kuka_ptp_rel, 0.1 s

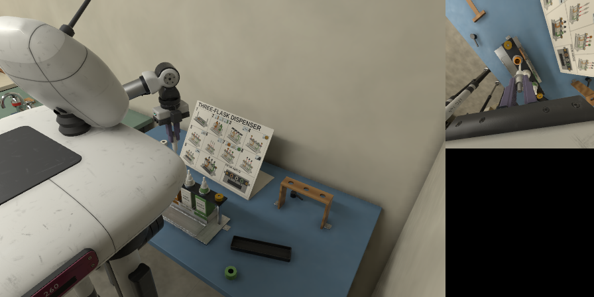R joints -92 109 63 115 60 105 77, 566 182 305, -1 0 -100, 95 -31 -1, 14. Torso joints 627. Base. Camera -49 -482 852, 67 49 -56, 59 -81 -1

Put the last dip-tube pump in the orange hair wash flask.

PTP_REL {A1 -0.19, A2 -0.07, A3 -0.10, A4 0.11, A5 0.01, A6 0.05, A7 0.07}
GRIP(0.2)
